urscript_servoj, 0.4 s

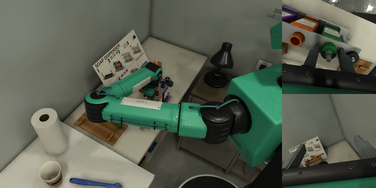R joints 58 110 -55 134 -25 0 -42, 499 -387 531, 89 46 -7, 43 -87 -22, 110. L joints 82 56 -100 115 -102 77 -73, 502 265 158, 0 0 -100, -72 69 0, 43. Torso joints 794. Base. Camera -261 656 1136, 62 -27 -74, -39 -92 1
servoj([1.0119, 1.9186, -0.9555, 2.3401, -0.4303, 0.0042, -0.7348]) # right
rq_move(0) # right
servoj([1.4301, 0.9729, -1.7528, 2.0101, -1.7807, 1.3378, -1.2690]) # left
rq_move(156) # left
set_torso([0.794])
set_base([0.000, 0.000, 0.0000])

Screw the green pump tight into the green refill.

servoj([1.0102, 1.9191, -0.9534, 2.3397, -0.4297, 0.0046, -0.7342]) # right
servoj([1.3811, 0.9781, -1.6896, 2.0062, -1.7862, 1.3654, -0.2993]) # left
set_base([0.000, 0.000, 0.0001])
